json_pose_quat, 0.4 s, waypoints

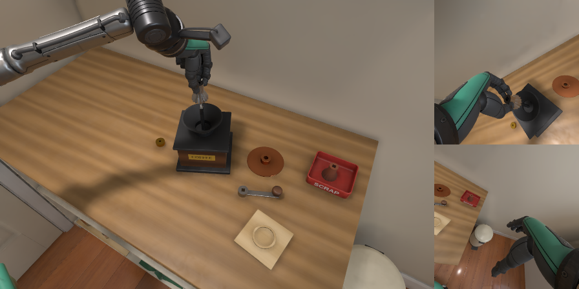R 441 -170 1131, 0 0 -100, 100 0 0, 96, tips 15 -12 123, 21 106 124, 4 106 125, -13 107 122, -28 104 102. L 566 368 1069, 0 1 -100, -92 -40 0, 13, tips 15 -32 124, 23 -61 125, 6 -61 125, -10 -43 56, -22 -42 51. Base. Camera 270 3 1429, 43 46 -78, 70 -71 -3
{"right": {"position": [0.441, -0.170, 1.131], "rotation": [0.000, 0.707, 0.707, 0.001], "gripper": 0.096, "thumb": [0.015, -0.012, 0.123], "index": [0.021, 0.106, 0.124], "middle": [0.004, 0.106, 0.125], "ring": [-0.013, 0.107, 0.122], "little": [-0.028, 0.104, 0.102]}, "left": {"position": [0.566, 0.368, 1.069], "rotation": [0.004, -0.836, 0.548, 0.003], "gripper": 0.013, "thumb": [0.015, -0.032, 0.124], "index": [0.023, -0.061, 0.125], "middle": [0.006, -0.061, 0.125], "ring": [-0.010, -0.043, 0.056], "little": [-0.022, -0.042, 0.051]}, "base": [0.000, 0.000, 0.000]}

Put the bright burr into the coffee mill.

{"left": {"position": [0.567, 0.366, 1.049], "rotation": [0.009, -0.824, 0.566, 0.007], "gripper": 0.000, "thumb": [0.014, -0.053, 0.117], "index": [0.022, -0.052, 0.122], "middle": [0.005, -0.048, 0.120], "little": [-0.021, -0.041, 0.052]}}
